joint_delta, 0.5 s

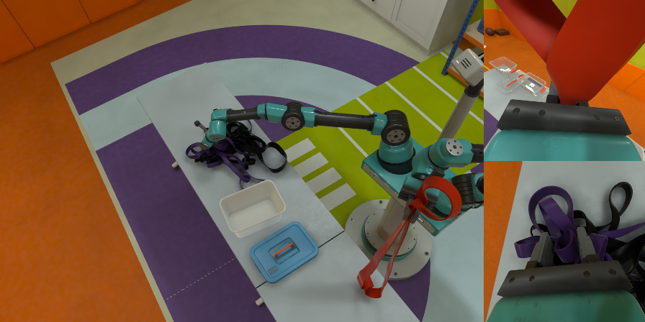R joints 40 66 21 150 -51 29, 730 -808 99, 26 -46 -85, -88 -47 -1, 42. L joints -33 4 83 84 -59 72, 561 226 761, 90 44 -4, 44 -90 0, 11. Camera 1119 397 1805, -24 -49 -84, -82 57 -10

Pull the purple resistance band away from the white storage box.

R500501499498500501499 L500500499499499499495
